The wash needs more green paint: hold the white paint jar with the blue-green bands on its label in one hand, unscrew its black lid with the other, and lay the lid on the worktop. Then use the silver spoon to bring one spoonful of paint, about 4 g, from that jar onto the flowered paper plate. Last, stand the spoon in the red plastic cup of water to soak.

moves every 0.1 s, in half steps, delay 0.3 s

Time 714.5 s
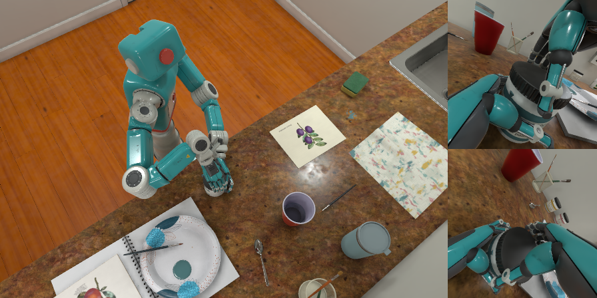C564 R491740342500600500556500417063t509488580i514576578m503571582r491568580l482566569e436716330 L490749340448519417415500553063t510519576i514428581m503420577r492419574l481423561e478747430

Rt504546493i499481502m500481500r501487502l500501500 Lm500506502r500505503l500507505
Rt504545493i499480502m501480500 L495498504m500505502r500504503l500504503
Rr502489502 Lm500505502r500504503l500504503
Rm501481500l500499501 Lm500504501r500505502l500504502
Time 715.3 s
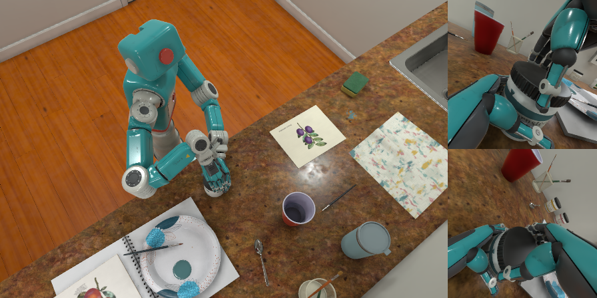C564 R491739342500600500556500417063t509494581i514569580m502570582r490569580l481566569e436716330 L490749340448519417415500553063t510521573i514426580m503431583r492430580l481434569e478747430

Lt503458508i499530503m500514500r500508501
Rt502547493l500499500 Lt503463504i499529502m500515499r500509501l500502501
Lt503463500i499531501m500518498r500510501l500503501
Lt503464500i499528501r500510501
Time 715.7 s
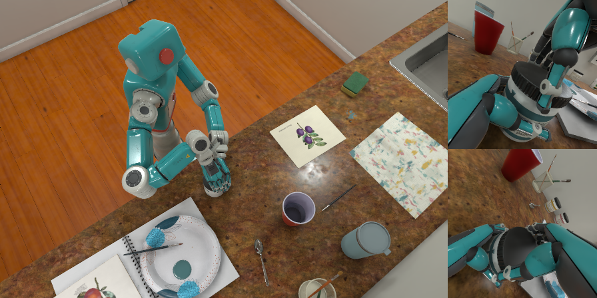C564 R491739342499600500556500417063t509493581i514569581m502570582r490569580l481567569e436716330 L490749340448519417415500553063t510511579i514430582m503434583r492433580l481435570e478746430

Rt503546494l500503499
Lt502464500i500527501
hold
Rt504546494r503489502l500499501 Lt501465500
hold
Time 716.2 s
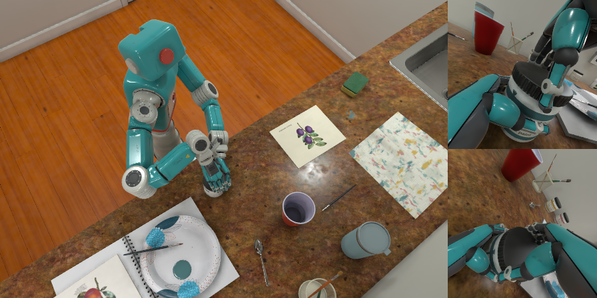C564 R491739342499600500556500417063t508494581i514569581m502571582r490569580l481566569e436716330 L490749340448519417415500553063t511509581i513433583m503435583r492435581l481437570e478747430

R498502501499496498500
R498502501499488498500r503490502l500498501
R500500503500476500500 Lt500466501r501510501l501502501
R500500503500462500500
R498502504499452498500
R500502506499444498500t496545493i500480502m503481500l500502499
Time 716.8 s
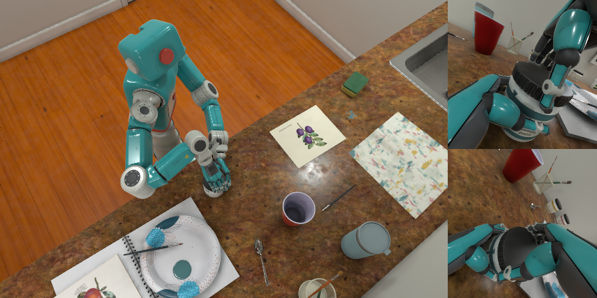C564 R491739342500600500559500419063t509493581i514569581m502570582r491569580l481567569e435715330 L490749340448519417415500553063t510509581i514433583m503434583r492434581l481437570e478747430

R498502507500434500500t490544493i501479502m504481500
R498502507500428500500t487544493m506480500r506491501
R497502505502426499500t486543492m507479500l500499501
R497500505502424499500
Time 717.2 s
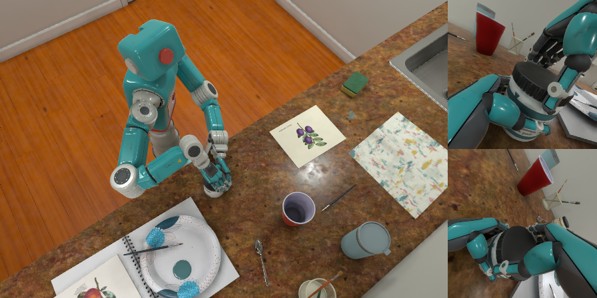C564 R491739342499600500580500441063t518496582i512570580m499570582r488568581l481566569e428713330 L491749340449519416415500552063t511509581i514434583m503435583r492435581l482437571e478747430

R497500503500426500500t488542491i501488500m503483499r503489501
R497502500499426498500t488541490i501493500m500489499r502489501 Lt498468500m501518499l500499500
R496504495499426498500t498541490i500494500m499493500r499496500l500501499
R499504493500426497500r499498500
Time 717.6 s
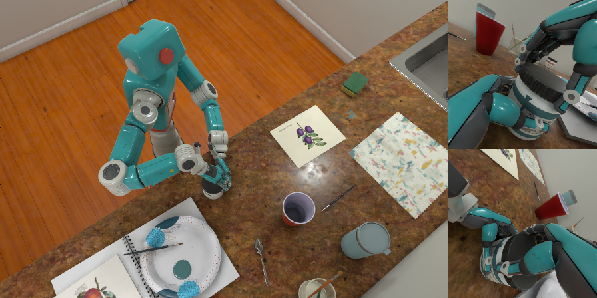C564 R490739343499600500599501488051t516500583i513559583m504563584r492567581l481566569e421710332 L490749340449519416415500552062t512507581i514435583m502435582r492436581l482438571e477747430

R500504494500426497500t494540483i499483498m499483496r499497500l501497501 Lt496469499m501521499l500502501
R502504496500428497500t491539475i499477493m500475493r500496500l500497501
R499504496500428500500t489530479i500477493r500496500l500497501 Lt500463497i500528501m500515499r500505500
R499504496500428500500t491517489i500481492m500480495r500497500l500497501 Lt500463496l500499500
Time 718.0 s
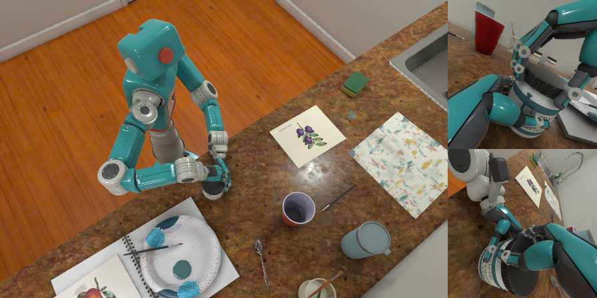C564 R489739343499600500592501539032t527514582i514553583m503560584r492563581l481565570e422710331 L490749340449519416415500552062t514505582i514433583m503433583r492435581l482437571e477746430

R496500495500428500500t494499506i500487495m500487497r500496499l500498501 Lt499458494i499529497m499520497l500503501
R495500497500428500500t494499506i500487495r500496499l500498501 Lt497455491i499530496m500520497r500505500
R495500497500428500500t494501502i500486494m500489496r500495499
R495502497500430500500t495503499i501485493m500488496r500494499
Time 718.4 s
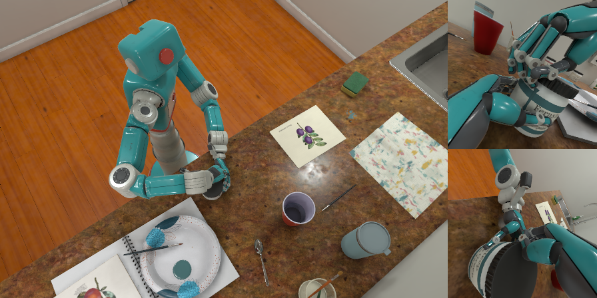C564 R489739342499600500561500579000t521549564i514538580m504541580r492559581l482559572e429714330 L490748340448519417415500553059t517504582i514435583m503435583r492436581l482439571e477746430

R495502494500440500500t496503498r500494499e545502506 Lt496456491r500506500
R495504494498456501500m499489495r500494499e535500507
R496502498500474500500t496504497m499491496r500495500 Lt496460489i500529494m500519496r500506500l500502500
R498498504500488500500t496506496r500495500 Lt501481485i499525489m500523495r500506500
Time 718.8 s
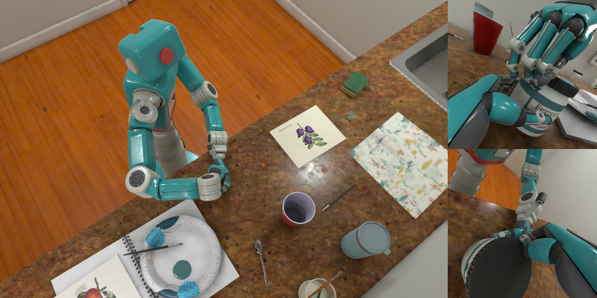C564 R489739342500600500514500599000t519550567i512536580m504537581r492553580l482557573e440717331 L489748340448519417415500553058t518503582i514435583m503435583r492436580l482441572e477746429

R497496505t491479514i501507505m499504505r500498501 Lt496522505i500501502m499507502r500501500l500498500
Rt491480514i501507505r500497501l500498499 Lt497510506i500499502m499499503r500505500l499503500
Rt491482512r500496501 Lt497508505i500502501m499499503r500505500
Ri501501502l500498499 Lt499501502
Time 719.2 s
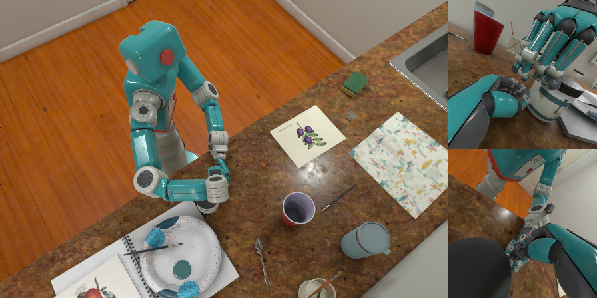C564 R489739341499600500492500600000t519550568i513530577m503526577r492546579l482557573e444717332 L490749340448519417415500553000t513464576i514461581m504460580r492444580l482444572e478747430

Ri501501502r500495500l499496500 Lt500497500i500505500r500505500l500503500
Ri501500502r500494500l500495500 Lt500501500i500501500m500497500r500508500l500508500
R497494503t491492504i500502499m500499499r500491500l500488500 Lt500517500i500484500m500480500r500495500l500497500
R497486503t494492505m500499500l500487500 Lt500529500i500472501m500469500r500482500l500488498
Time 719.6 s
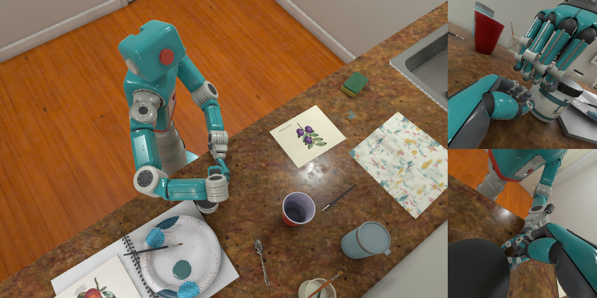C564 R489739341499600500491500600000t520542576i513533581m502532582r492542581l482554572e444717332 L490749340448519417415500553002t510476582i514464583m503464583r492449581l482447573e478747430

R497476503t493483507i500511500m500508502r499504502l498495501 Lt500534497i500461495m500462495r500472497l498474490
R496470498t491463506i500529502m500528503r498526502l497515499 Lt500532492i500462488m500466490r500468489l498475485
R491470489500498500500t491452500i500542498m500538499r499539497l499529494 Lt498524489r500477489l499482486
R490474479500496500500t494459495m501534495l501528492e507476502 Lm500489493e502496499
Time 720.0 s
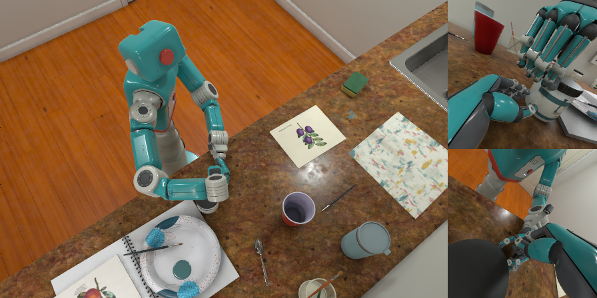C564 R489738341499600500491500600000t520539578i513532581m502531582r492534581l482543572e444717332 L490749340448519417415500553028t510488583i514452584m503449583r492447581l481445573e478747430

R487484466500494500500t498476494i500519495m501520495r502518495e501460502 Ll500496496e502496499
R482492458499494498500t499489496m500510496r501508497l502507495e498458504 Lt500502498l500499499
R480496456499494498500t500497499m500504499e502460506 Lt502500499l500499499
R482498460t499499499i501500501l500502498e507462508
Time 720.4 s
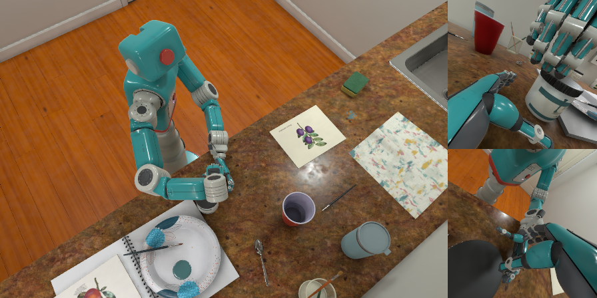C564 R488732338499600500490500599062t511496582i513569580m502566583r491568580l480567569e446714332 L490749340448519417415500553063t509522574i514415573m502415574r492415571l480420558e478747430

R485498471500498500500r500501499l500502499e511468509
R489496481498498501500t499499499i501502499m500503498r500503498e515478508
R492496491497498500500t498496497i500503497m500504497r500505497l500505496e512488505
Rl500503497
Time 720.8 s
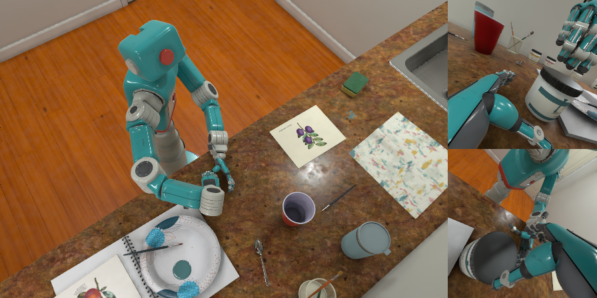C564 R485731328500600500486500599063t511486579i513576578m503576580r492575578l482572565e445705333 L490749340448519417415500553063t510523572i514414572m502414572r492414570l480418556e478747430

Rt499497498l500503497
Rt501499499
R497500505
hold
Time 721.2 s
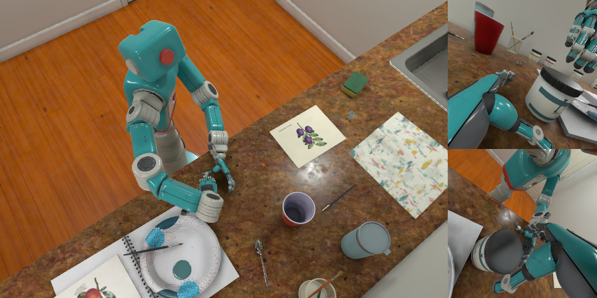C564 R484731325500600500485500599063t509484577i514578577m503579577r492579575l482576562e445702334 L490749340448519417415500553063t510523571i514414572m502414572r492414570l480418556e478747430

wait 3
R495504504
R497510505
R497518505
R497524505
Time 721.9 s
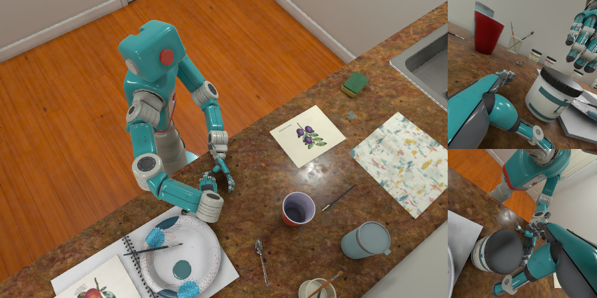C564 R484731325500600500485500599063t510483576i514579576m503580577r492580574l481577561e445702334 L490749340448519417415500553063t510523571i514414572m502414572r492414570l480418556e478747430

R495528504
R495526504
R497520505
R497512505
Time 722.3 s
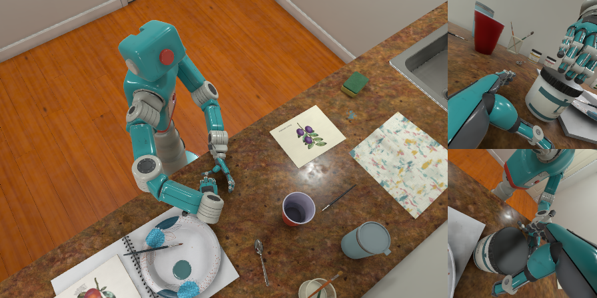C564 R484736325500600500485500599063t510483576i514579576m503580577r492580574l481577561e445704333 L490749340448519417415500553063t510523571i514414572m502414572r492414570l480418556e478747430

hold
R495500504
Rt500502501i500497502m500495503r500494503l500496504
Rt500504503
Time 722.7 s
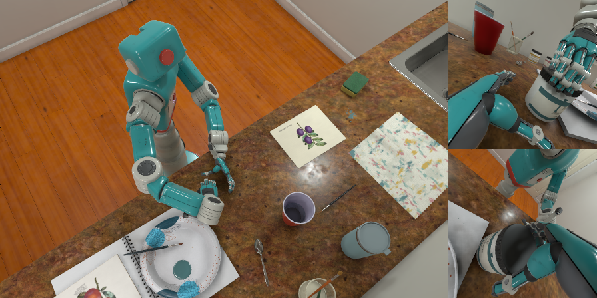C564 R484740325500600500485500599063t510483576i514579576m503580577r492580574l481577561e444706333 L490749340448519417415500553063t510523571i514414572m502414572r492414570l480418556e478747430

Ri500497502m500495503r500495503l500496504
Rt500503502i500497502m500495503r500496503l500496503
Ri500497502m500496503r500496502l500492505
Rt500502501i500497502m500495502r500495502
Rt500503501i500496502m500500499r500495501l500496503
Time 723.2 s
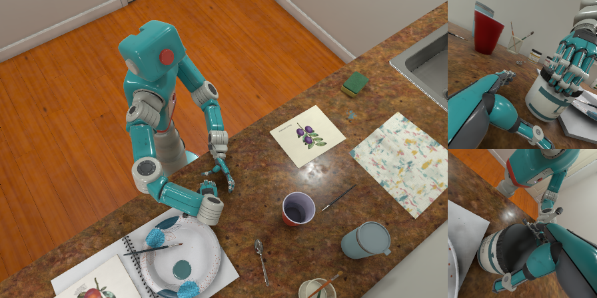C564 R484740325500600500485500599063t510486578i514576578m503575580r492575577l481574564e444706332 L490749340448519417415500553063t510523571i514414572m502414572r492414570l480418556e478747430

Rt500506503i500496503r500496501
Ri500496502r500494500
Rt500503501i500499500m500500501r500499500
Rt501519503i500490503m500495502r500498501
